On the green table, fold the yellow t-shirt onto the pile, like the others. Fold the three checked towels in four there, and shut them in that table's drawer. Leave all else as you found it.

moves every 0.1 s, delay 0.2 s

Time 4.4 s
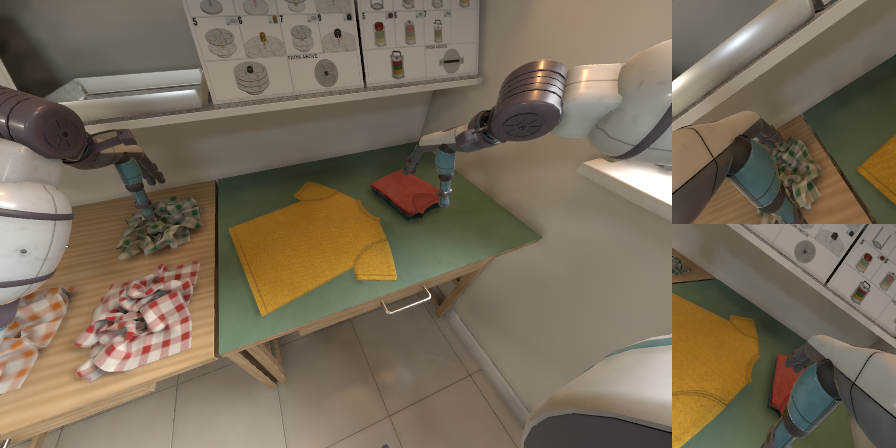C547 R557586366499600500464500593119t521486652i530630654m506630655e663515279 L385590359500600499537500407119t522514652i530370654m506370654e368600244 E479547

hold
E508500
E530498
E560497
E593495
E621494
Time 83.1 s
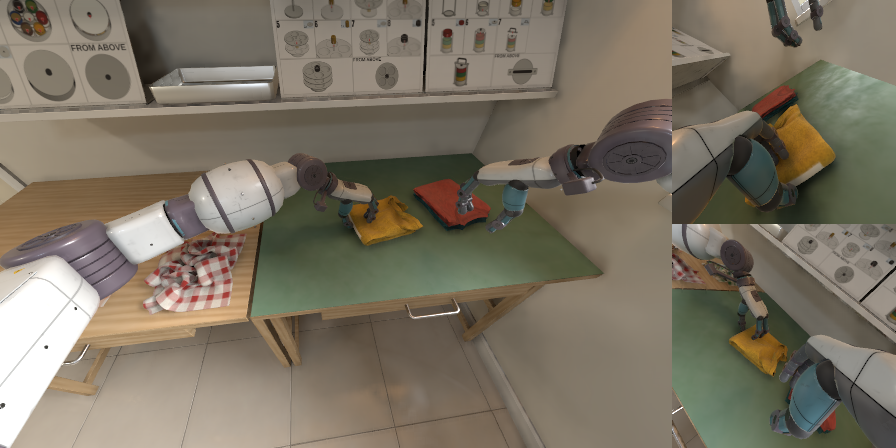C546 R584591344500600501453500588049t522523653i530593655m506593655e673543236 L519629377515599505406515469042t522473653i530411654m506410654e395579302 E491546

L501502500
hold
L500502500
L500502500
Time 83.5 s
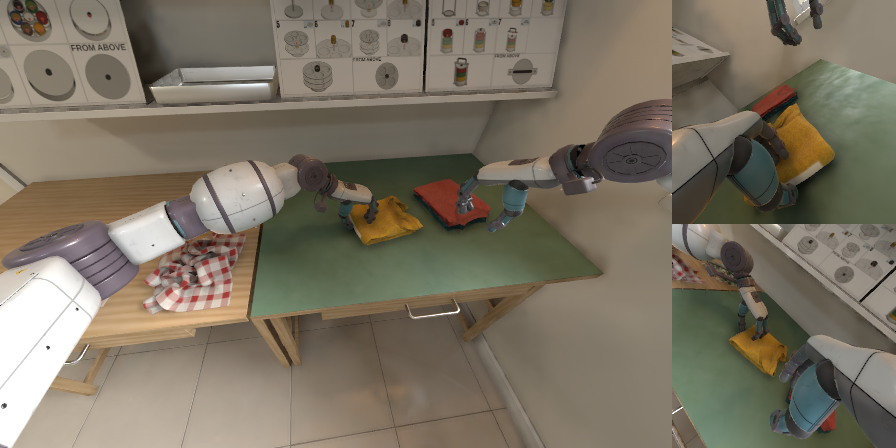C546 R584591344500600501453500588049t522523653i530593655m506593655e673543236 L519630377515599505406515469042t522473653i530411654m506410654e395579302 E491546

L500502500
L500502500
L500502500m500501500
L500502500
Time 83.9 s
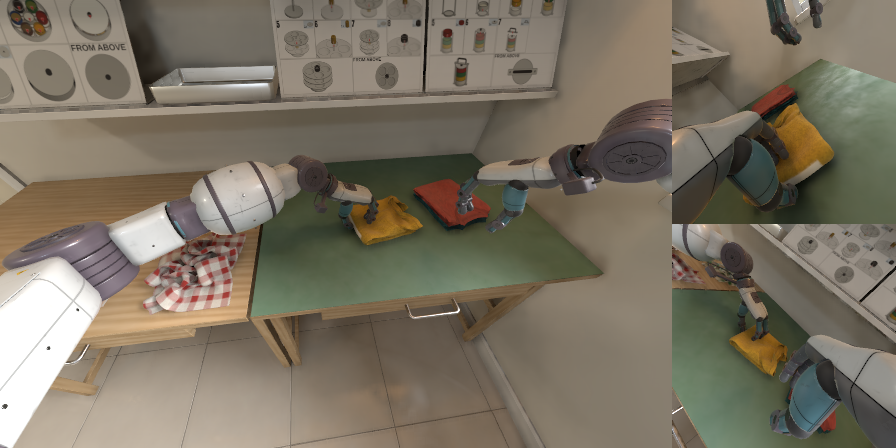C546 R584591344500600501453500588049t522523653i530593655m506593655e674543236 L519631377515599505406516469042t522473653i530411654m506410654e395579302 E491546

L501503500t500498500i500501500m500502500
L502503500t500497500m500501500
L502503501t501489498i500506499m500503499
L503503501t501482496i500510498m500505498
L503503501t501482496i500511498m500506499
L503502501t501488497i500509498m500505499
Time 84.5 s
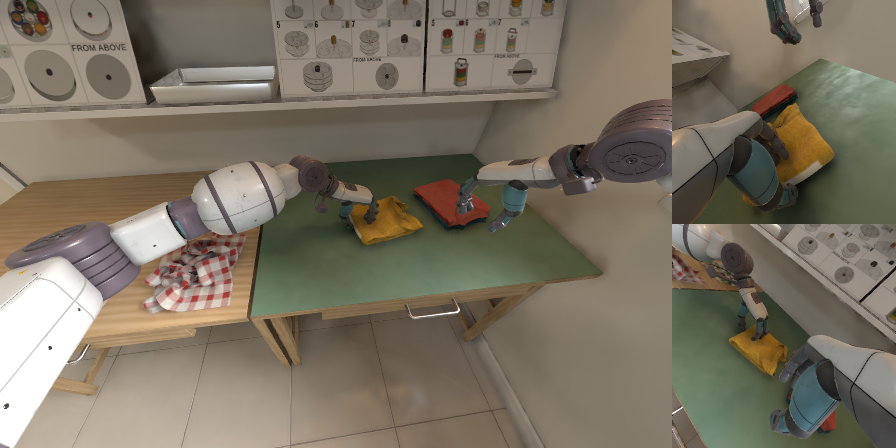C546 R584590344500600501453500588049t522523653i530593655m506593655e674543236 L519631378514599505406515469039t522471653i530412654m506412654e396579302 E491546

L502502501t501493499i500506499m500504500
L502502501t500495499i500505499m500504500
L502502501m500504500
L502503501t500496499i500504499m500504500
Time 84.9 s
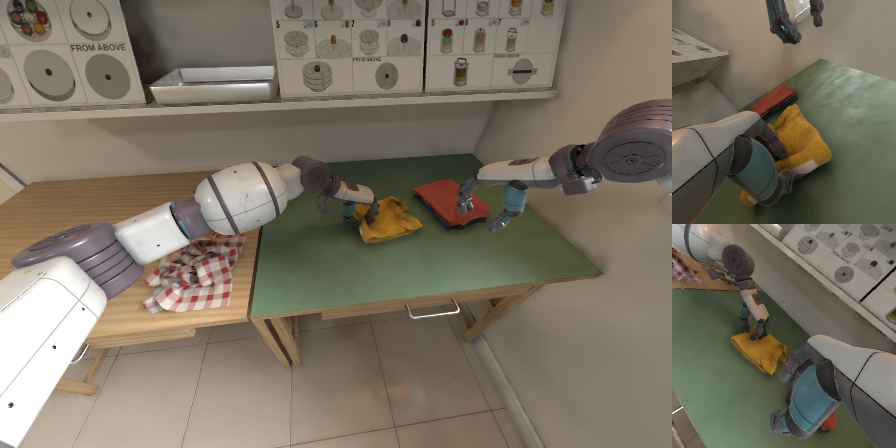C546 R584591344500600501453500588049t522523653i530593655m506593655e673543236 L521631378515599505406516469013t523454650i530423652m506418653e397580303 E491546

L502503501t500495499i500504500m500504500
L502502501i500504500
L502503501t500495499i500504500m500503500
L502503501t500494499i500504499m500504500
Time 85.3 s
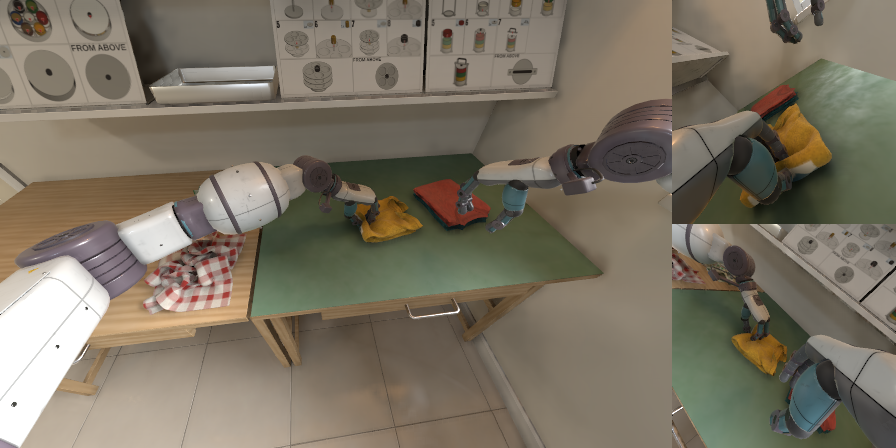C546 R584591344500600501453500588049t522523653i530593655m506593655e674543236 L522631378515599505406516469008t523452649i530426652m506422653e398580303 E491546

L503503501i500504499
L503503501t500493498i500504499
L503503501t501492498i500505499m501503500
hold
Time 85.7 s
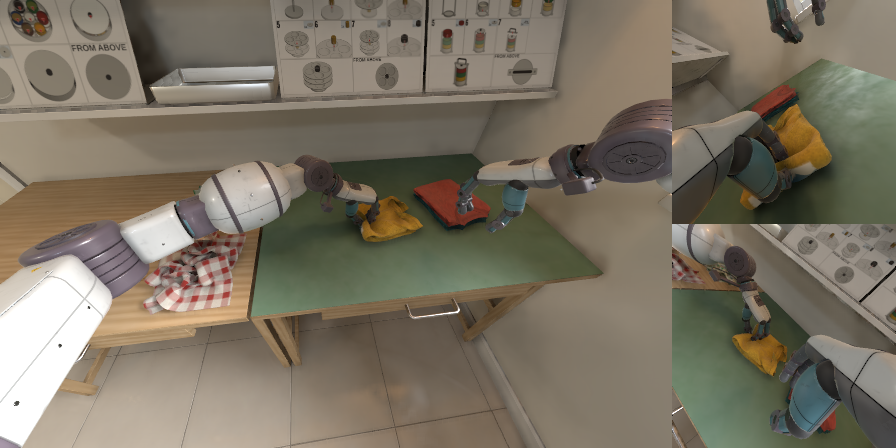C546 R584590344500600501453500588049t522523653i530593655m506593655e674543236 L522631379515599505406516469004t522451650i530428652m506425653e399580304 E491546

Lm500503500
Lt501491497i499506498
Lm500503499
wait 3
L503495500499500501500
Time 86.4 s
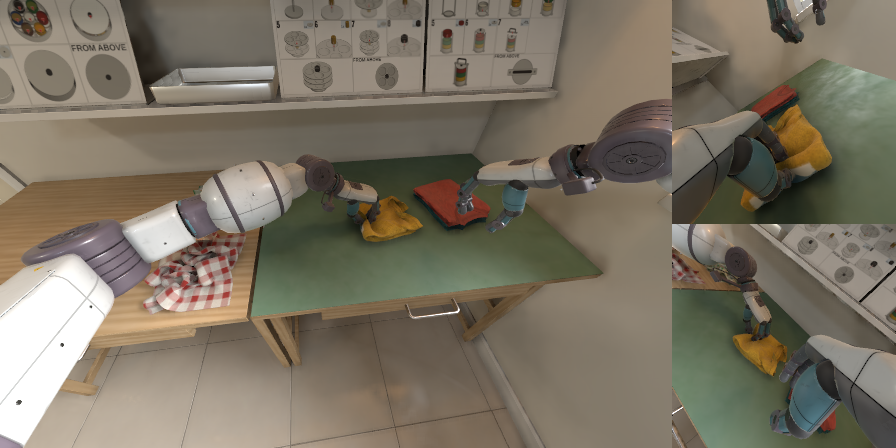C546 R584590344500600501453500588049t522523653i530593655m506593655e674543236 L523631379515599505406516469002t522451651i529429653m506427653e399580304 E491546

L506486501499500502500
L508480502499500502500
L508477502498500502500
L507474501498500503500
